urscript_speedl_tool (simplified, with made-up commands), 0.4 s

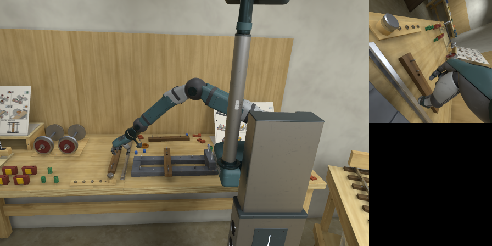R -322 707 1292, -5 92 40, -99 0 -13, 33, tips 15 13 124, 15 80 125, 6 43 74. Base. Camera 781, 1 37 93, 100 -4 0

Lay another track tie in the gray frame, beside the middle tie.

speedl(in_tool([-0.074, 0.080, 0.070, 0.04, 0.02, 0.06]), a=5)
rq_move(167)
set_thumb([0.000, 0.000, 0.000])
set_index([0.000, 0.000, 0.000])
set_middle([0.000, 0.000, 0.000])
set_base([0.000, 0.000, 0.000])
